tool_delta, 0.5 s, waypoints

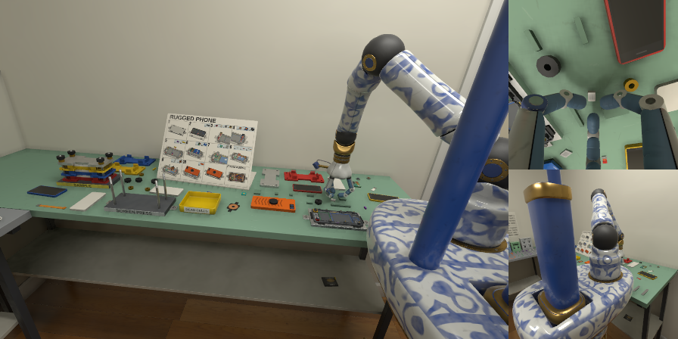R 347 480 881, 2 100 0, 81 -1 58, 22, tips 0 -19 133, 16 10 132, -17 10 133. Base. Camera 504, 2 40 92, 100 -5 0

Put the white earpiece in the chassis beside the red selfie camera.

R502496509499501499499t500500500i499500500m500500500 B500500500
